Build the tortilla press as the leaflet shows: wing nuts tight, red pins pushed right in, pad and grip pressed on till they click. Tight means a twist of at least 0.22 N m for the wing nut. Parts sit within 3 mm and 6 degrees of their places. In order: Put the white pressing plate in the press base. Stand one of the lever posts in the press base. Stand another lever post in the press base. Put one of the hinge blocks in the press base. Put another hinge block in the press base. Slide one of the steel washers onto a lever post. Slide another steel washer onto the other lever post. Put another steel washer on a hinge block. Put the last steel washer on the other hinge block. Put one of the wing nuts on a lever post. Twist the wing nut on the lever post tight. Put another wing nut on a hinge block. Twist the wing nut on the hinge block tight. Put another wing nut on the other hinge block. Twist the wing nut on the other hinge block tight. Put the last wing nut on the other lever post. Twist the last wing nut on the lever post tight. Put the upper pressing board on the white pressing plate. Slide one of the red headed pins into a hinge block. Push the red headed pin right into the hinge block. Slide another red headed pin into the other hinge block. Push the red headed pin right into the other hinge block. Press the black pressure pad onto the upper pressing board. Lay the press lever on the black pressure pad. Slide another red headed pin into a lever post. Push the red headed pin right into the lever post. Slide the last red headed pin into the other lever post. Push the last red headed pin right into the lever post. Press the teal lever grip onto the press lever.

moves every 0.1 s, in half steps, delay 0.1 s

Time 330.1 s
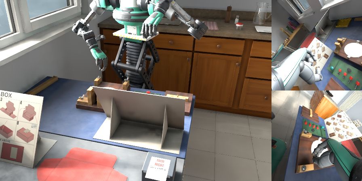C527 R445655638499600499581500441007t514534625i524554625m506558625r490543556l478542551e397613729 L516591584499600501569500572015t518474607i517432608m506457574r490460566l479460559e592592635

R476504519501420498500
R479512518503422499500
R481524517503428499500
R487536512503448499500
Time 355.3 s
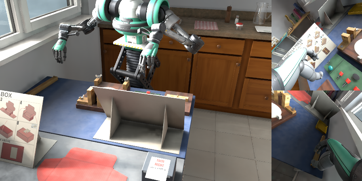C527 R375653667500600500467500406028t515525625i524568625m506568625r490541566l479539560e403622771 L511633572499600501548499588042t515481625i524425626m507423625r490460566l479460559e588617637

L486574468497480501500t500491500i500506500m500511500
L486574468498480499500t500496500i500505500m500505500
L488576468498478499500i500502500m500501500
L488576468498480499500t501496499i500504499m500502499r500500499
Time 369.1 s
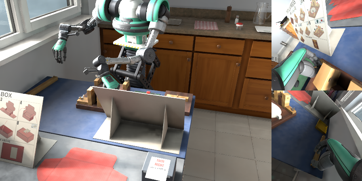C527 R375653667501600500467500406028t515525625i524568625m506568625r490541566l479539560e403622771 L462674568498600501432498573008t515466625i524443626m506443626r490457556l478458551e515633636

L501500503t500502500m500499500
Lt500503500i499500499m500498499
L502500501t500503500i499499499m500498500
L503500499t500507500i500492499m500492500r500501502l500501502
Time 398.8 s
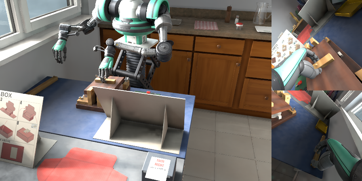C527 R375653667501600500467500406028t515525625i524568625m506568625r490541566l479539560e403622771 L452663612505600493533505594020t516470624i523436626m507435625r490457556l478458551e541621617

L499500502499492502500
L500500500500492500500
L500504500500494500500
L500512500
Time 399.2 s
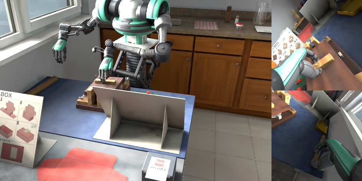C527 R375653667501600500467500406028t515525625i524568625m506568625r490541566l479539560e403622771 L452664612505600493528505596020t515470624i523436626m507435625r490457556l478458551e540622617

L502516501501502504500
L506514502501504509500
L506512500501504509500
L505510498501504509500
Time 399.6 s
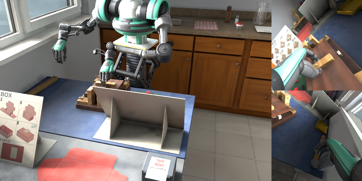C527 R375653667501600500467500406028t515525625i524568625m506568625r490541566l479539560e403622771 L452669612500600495530505595020t516470624i523436626m507436625r490457556l478458551e544623618

L501506498
L499502497
hold
hold
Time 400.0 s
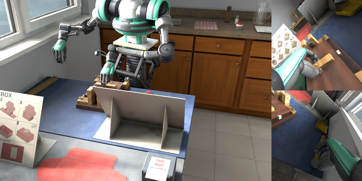C527 R375653667501600500467500406028t515525625i524568625m506568625r490541566l479539560e403622771 L452671612498600495530505595020t516470624i523436626m507436625r490457556l478458551e545623619

hold
hold
hold
L499494502498500499500t503465485i498520493
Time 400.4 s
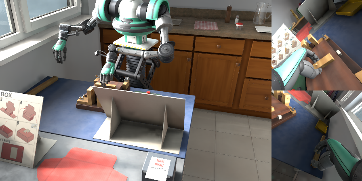C527 R375653667501600500467500406028t515525625i524568625m506568625r490541566l479539560e403622771 L452671612498600495530505595020t516470624i523436626m507436625r490457556l478458551e545623619

L499496502499500497500e493496495
L500500500e495496496
L503506499t503473490i498515495m499512495e499498497
L502504501t501490498i499505499m499504499
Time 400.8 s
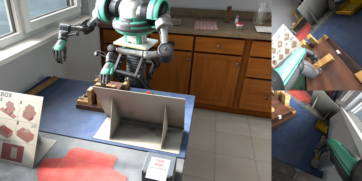C527 R375653667501600500467500406028t515525625i524568625m506568625r490541566l479539560e403622771 L452671612499600495530505595020t515471624i523436626m507435625r490457556l478458551e545623618

Lt500501500i500499500m500499500
Lt500501500i500499500m500499500
Lt500501500i500498500m500499500
Lt500502500i500498500m500498500
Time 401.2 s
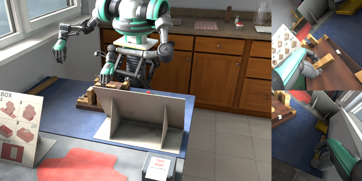C527 R375653667501600500467500406028t515525625i524568625m506568625r490541566l479539560e403622771 L452672612499600495530505595025t515473625i523433626m507433626r490457556l478458551e545623618

Lt500506499i500495499m500495499r500501501l500501501
Lt500509499i500492499m500491499r500501502
Lt500507500i500494500m500494500r500500505l500501504
L500500500t500503500i500497500r500501504
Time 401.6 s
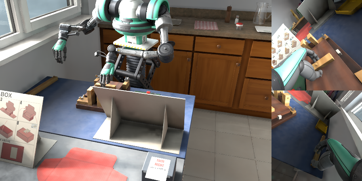C527 R375653668501600500467500406028t515525625i524568625m506568625r490541566l479539560e403622771 L452672612499600495530505595040t515481624i523426626m507425625r490458558l478459552e545623618

L500496500r500501507l501501506
L500476500
L500454500r500501504l501501504
L500446500r500500502
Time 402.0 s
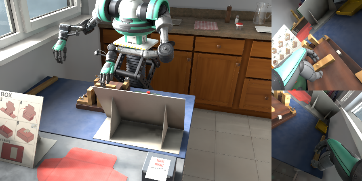C527 R375653667501600500467500406028t515525625i524568625m506568625r490541566l479539560e403622771 L452667612499600495530505595041t515481624i523425625m507425625r490460565l479461559e545622617

L500450500r500500501
L500466500
L500482500
hold
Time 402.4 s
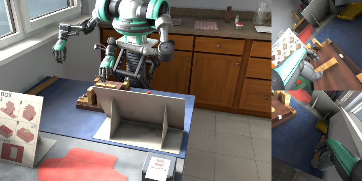C527 R375653668501600500467500406028t515525625i524568625m506568625r490541566l479539560e403622771 L452660612499600494531506595041t515481624i523425625m507425625r490460566l479461560e544620616

L500498500
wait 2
B499503500
B497511500
B494522500
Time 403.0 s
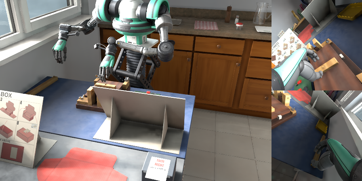C527 R376654667501600499467500406028t515525625i524568625m506568625r490541566l479539560e405622770 L453659611500600494531506595041t515481624i523425625m507425625r490460566l479461560e546620616

L507498498 B492533500
B489541500
B488545500
B488545500
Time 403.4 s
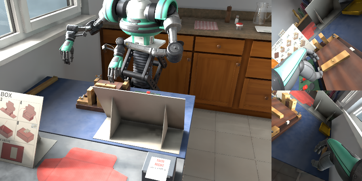C527 R394653662500600500467500406028t515525625i524568625m506568625r490541566l479539560e421622766 L471659606499600494530506595041t515481624i523425625m507425625r490460566l479461560e562620611

B489542500
B490537499
B493528499
B496517500
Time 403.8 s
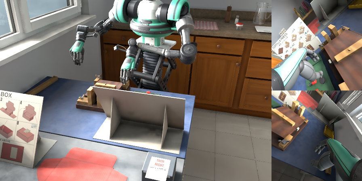C527 R410653658500600500467500406028t515525625i524568625m506568625r490541566l479539560e437622761 L487659602499600495531506595041t515481624i523425625m507425625r490460566l479461560e577620606

hold
hold
hold
hold
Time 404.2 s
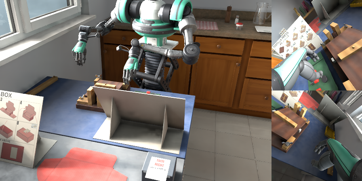C527 R410654657501600500467500406028t515525625i524568625m506568625r490541566l479539560e438622761 L487659602499600494531506595041t515481624i523425625m507425625r490460566l479461560e579620606

hold
hold
hold
hold
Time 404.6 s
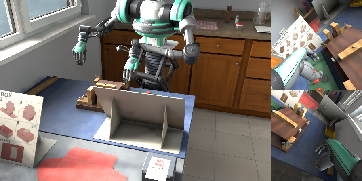C527 R411653657500600500467500406028t515525625i524568625m506568625r490541566l479539560e438622761 L488659601499600494531506595041t515481624i523425625m507425625r490460566l479461560e579620606

L504502501500516500500
L512504502500534500500
L520506503502554501500
L524508504502570501500
